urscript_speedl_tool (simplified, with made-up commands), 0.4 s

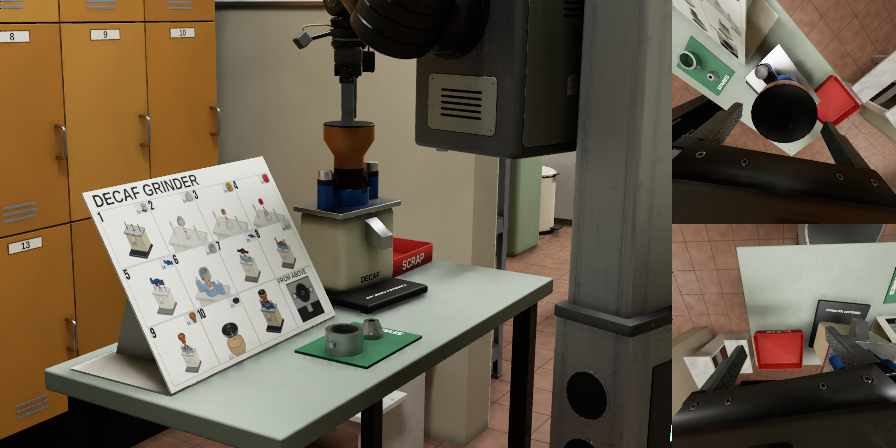R 218 238 1852, 0 100 0, -37 0 -93, 110. L 24 180 1755, 0 100 0, 6 0 100, 110. Base. Camera 510, 0 21 98, 100 0 0

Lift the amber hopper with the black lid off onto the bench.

right: speedl(in_tool([0.000, 0.000, 0.000, 0.00, 0.00, 0.00]), a=5)
right: rq_move(0)
left: speedl(in_tool([-0.001, -0.001, 0.101, 0.00, 0.00, 0.00]), a=5)
left: rq_move(0)
set_base([0.000, 0.000, 0.000])
